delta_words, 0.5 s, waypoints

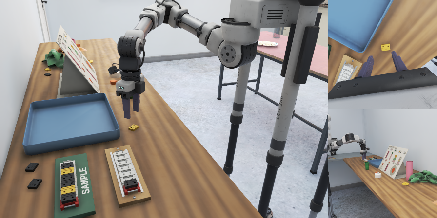R -110 424 834, -2 100 -3, 41 3 91, 51. Base. Camera 501, 0 44 90, 100 0 0

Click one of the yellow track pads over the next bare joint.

R down 17 away 10 tipaway 1 cw 5 tipright 1 B500500500
